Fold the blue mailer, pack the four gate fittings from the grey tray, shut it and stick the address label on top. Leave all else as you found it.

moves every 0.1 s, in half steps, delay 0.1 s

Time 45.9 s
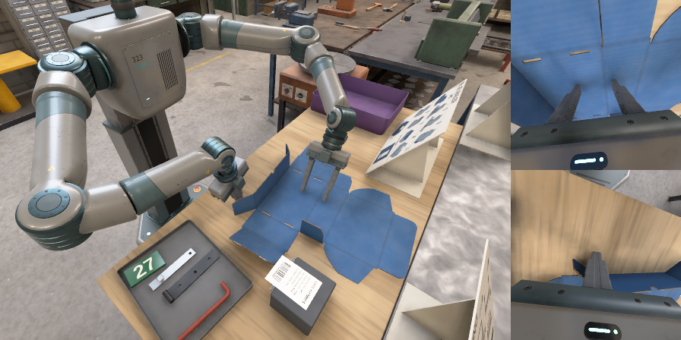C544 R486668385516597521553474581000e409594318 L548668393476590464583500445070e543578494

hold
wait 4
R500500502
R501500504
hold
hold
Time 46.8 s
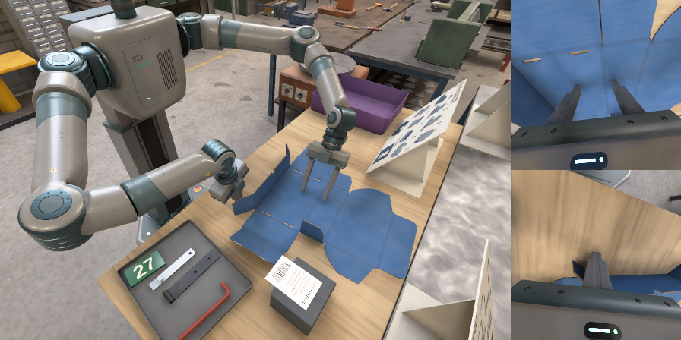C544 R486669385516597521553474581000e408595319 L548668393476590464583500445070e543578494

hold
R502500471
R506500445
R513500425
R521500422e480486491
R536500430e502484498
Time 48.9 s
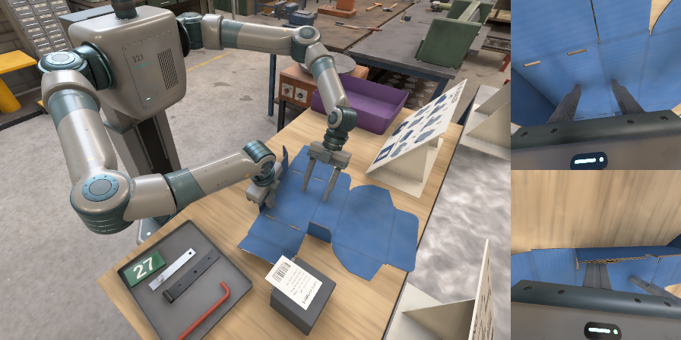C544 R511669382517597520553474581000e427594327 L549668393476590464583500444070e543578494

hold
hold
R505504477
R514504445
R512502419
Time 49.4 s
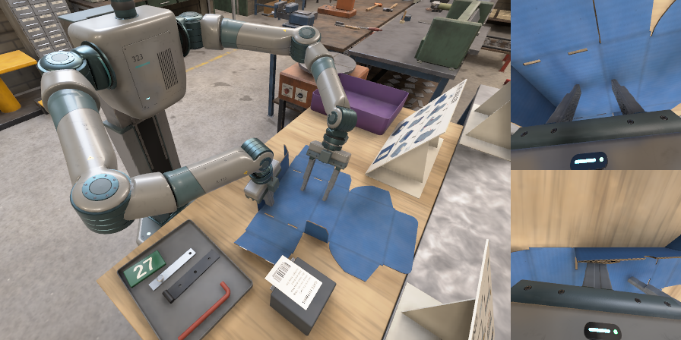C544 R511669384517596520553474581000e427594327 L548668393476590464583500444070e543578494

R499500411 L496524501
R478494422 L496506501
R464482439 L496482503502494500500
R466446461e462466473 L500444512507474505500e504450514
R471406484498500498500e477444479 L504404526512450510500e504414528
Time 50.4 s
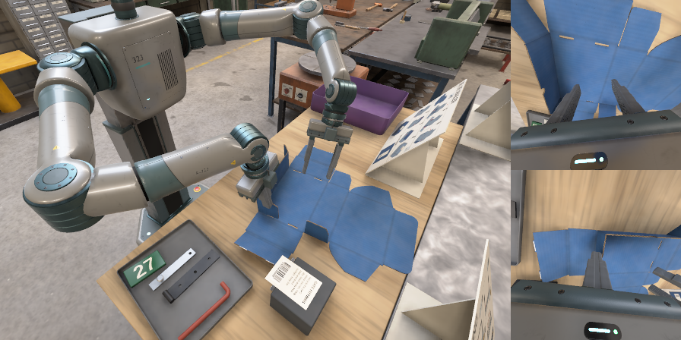C544 R509648368519597511552480583000e420579322 L548648400482592465598513485070e543558502

R621504548464498487540 L428484598521422521460e492438566
R610530546468498489540 L415494604521422521460e496466567
R591558539472498490540 L411500605521424521460e501494575
R558592526483498493522 L408500603521424521466e501504573
R530614512 L410502603521424521500e501512571
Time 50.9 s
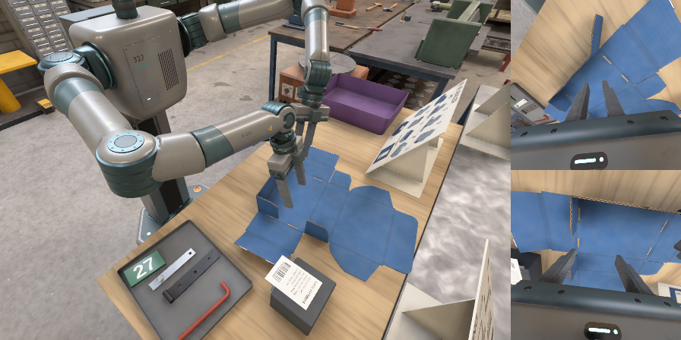C544 R531650377526596488550497587089e443577337 L535644419487594470588525540025e542545516

R510612502 L410502603521422521500e498510567
R500592498 L414502598521426521500e495502557
R490558503500500498500 L436502570517446516500e497502537
R483528509 L464500540
R475514512
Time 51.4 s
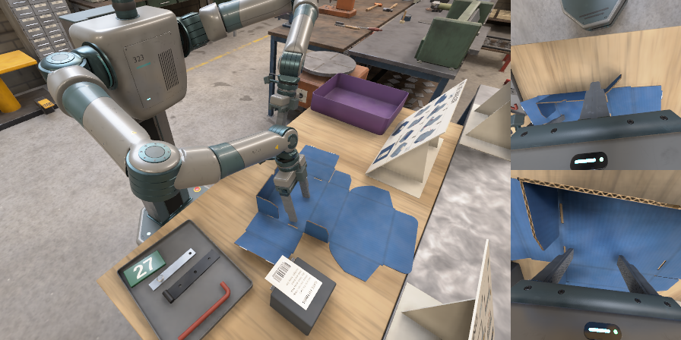C544 R535669378528595484549500587100e447588342 L518645438488596476552527581000e541545530

R470514515
R468514515
R466514517
R474514512
hold
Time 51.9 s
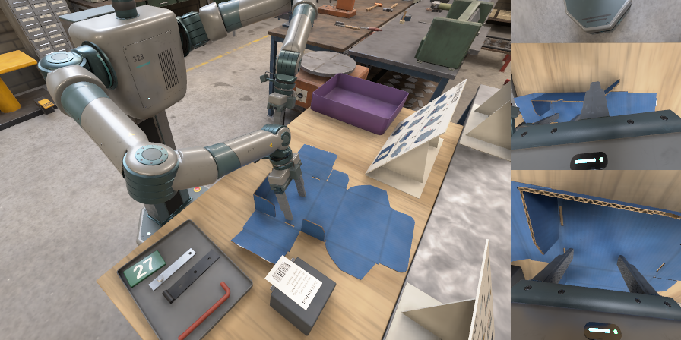C544 R532669380530594483549500587100e446588341 L516645440487597477548526584000e541545531

R486514504
hold
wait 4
L494498499
hold
hold
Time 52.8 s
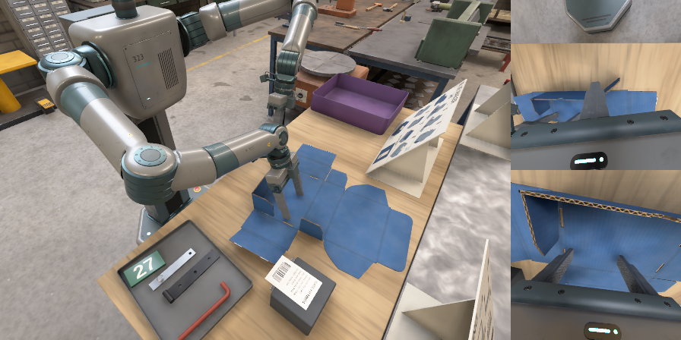C544 R531669381530594483549500587100e445588340 L516645440487597478548526584000e541545531

hold
hold
R494520503 L504544497
R498526502 L510590497e518574485
R500532502 L512628498e523604478
R500536502 L512634500e519604481
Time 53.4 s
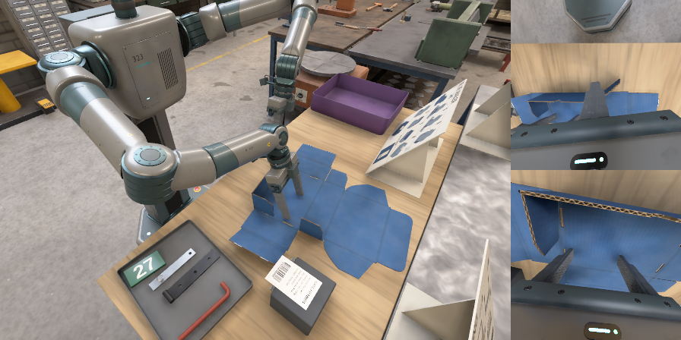C544 R531669381530594483549500587100e445588341 L516650440487597478548526584000e542549529

R498538502 L522600511e510570497
L538556521
L558518520
L571504514
L574500497
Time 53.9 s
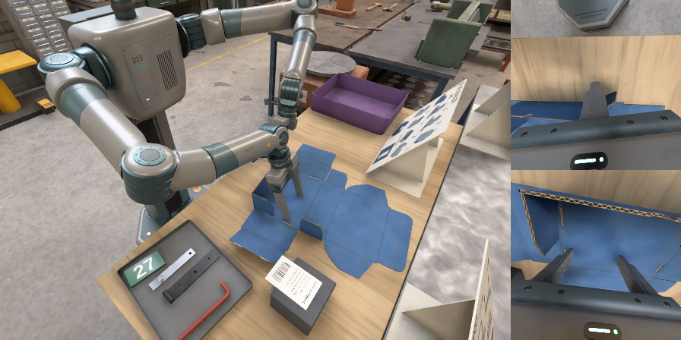C544 R531669381529594484549500587100e446589341 L522668442487597478548526584000e544562530

L574500481
L565500462
L555500447e506506448
L538500433e506504434
L523498426e505502426
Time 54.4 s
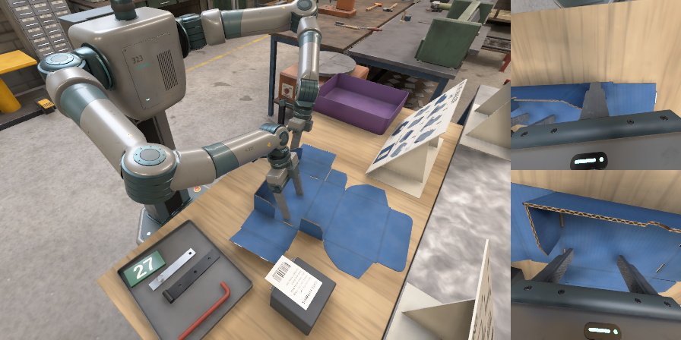C544 R531669381529594484549500587100e446589341 L535668438487597478548526584000e545564528

L503500427e503504427
L490500431e500498435
L475500439
L464500449
L458500460
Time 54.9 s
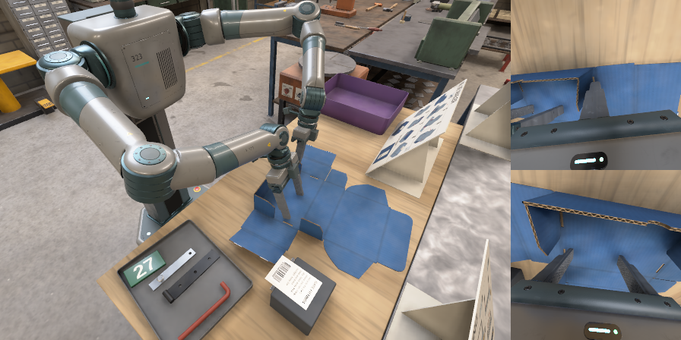C544 R531669381529594484549500587100e446589341 L536668425487597478548525584000e545564514

L455500470
L457500482
L462500490
L473500496
hold
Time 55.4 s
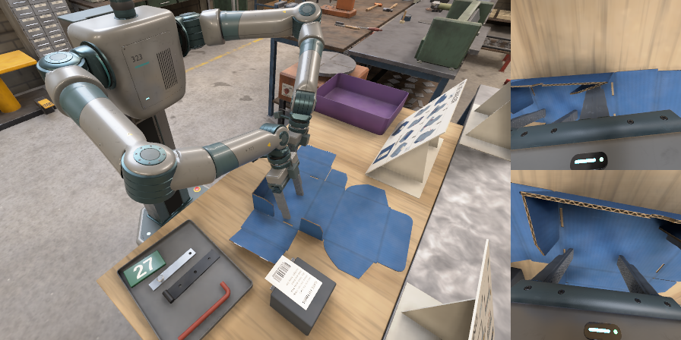C544 R531669381529594484549500587100e446589341 L528668419488597478548525584000e545564508

hold
hold
hold
hold
hold
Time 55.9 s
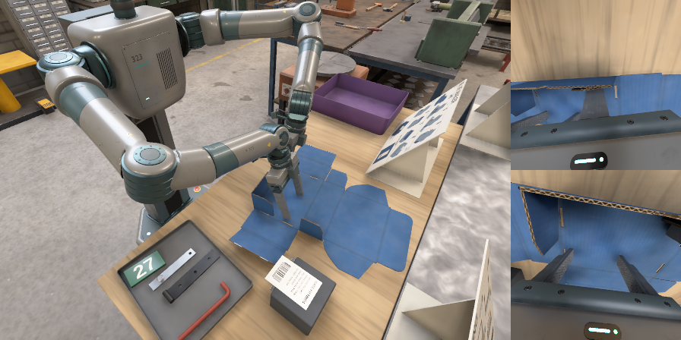C544 R531669381529594484549500587100e446589341 L526668418488597478548526584000e545563507

L504504501
hold
hold
hold
hold
L527500504
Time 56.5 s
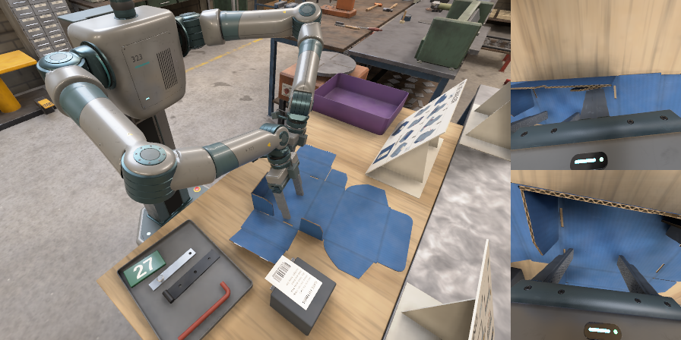C544 R531669381529594484549500587100e446589341 L526668419487597478548526584000e545564508

L550500513
L567500528
L565500545e503506546
L551496557e501494559
L533482560
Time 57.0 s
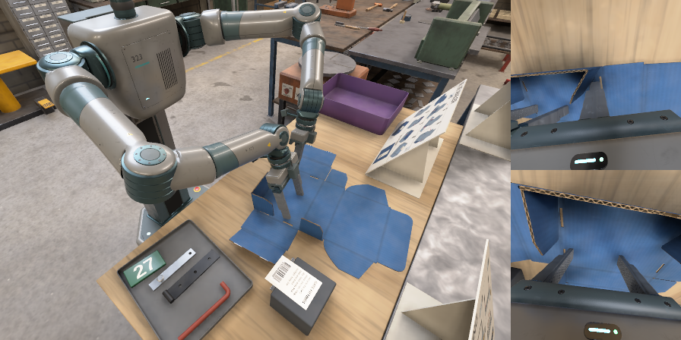C544 R531669381529594484549500587100e446589341 L536668423487597478548526584000e545565513

L515446546
L506408529502500498500
L504382516511500494500e490424512
L512380512521500489500e487412478
L543416530528500486500e488426472
